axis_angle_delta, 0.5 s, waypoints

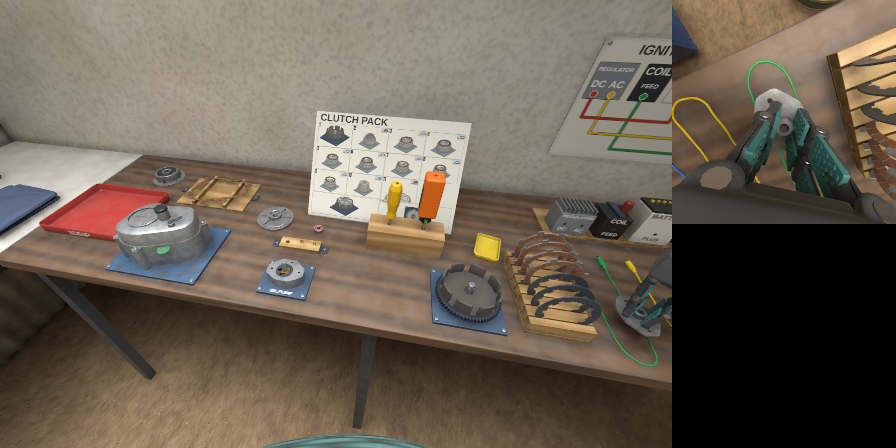R 393 -642 67, 1 1 -100, 83 55 1, 18. Base. Camera 134 -12 571, 75 -8 -65, -11 -99 0

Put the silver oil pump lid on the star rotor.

position: 2.6 4.8 10.1; rotation: -0.03 0.02 1.00 9.1; gripper: 0.9
base: 0.0 0.0 0.1
